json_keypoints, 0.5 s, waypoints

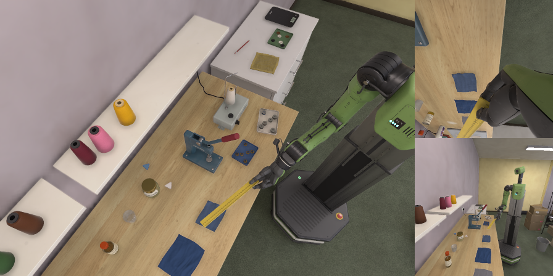R 518 -222 1078, 98 -20 -4, 1 20 -98, 0, tips 15 39 124, 21 52 125, 4 50 124, -10 43 56. Camera 881 -30 2124, -29 -40 -87, -78 62 -2
{"arm": {"points": [400.3, -197.8, 1082.1, 517.7, -223.9, 1087.6, 517.8, -219.8, 1068.0], "thumb": [14.7, 38.9, 123.6], "index": [21.2, 52.1, 125.1], "middle": [3.6, 49.9, 124.5], "ring": [-9.9, 43.0, 55.6]}}

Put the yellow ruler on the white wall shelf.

{"arm": {"points": [408.7, -236.3, 1259.4, 519.3, -282.5, 1270.9, 521.0, -279.1, 1251.3], "thumb": [15.7, 64.9, 110.6], "index": [19.8, 38.5, 118.9], "middle": [5.4, 37.8, 117.1], "ring": [-9.8, 43.0, 55.5]}}
